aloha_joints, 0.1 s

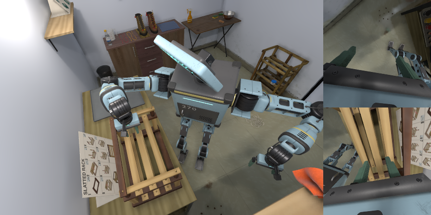R joints 130 51 -86 104 110 -107 15, 429 -266 413, 1 0 -100, 66 -75 1, 44. L joints 116 102 -116 135 -102 80 -145, 261 435 136, 0 0 -100, 0 -100 0, 110. Torso joints 481. Base. Camera 707 85 1084, -56 -31 -77, -38 92 -9
[2.031, 1.773, -2.022, 2.352, -1.789, 1.399, -2.537, 1.00, 2.267, 0.895, -1.502, 1.819, 1.923, -1.871, 0.262, 0.40, 0.481, 0.000, 0.000, 0.000]

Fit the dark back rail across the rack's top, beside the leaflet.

done
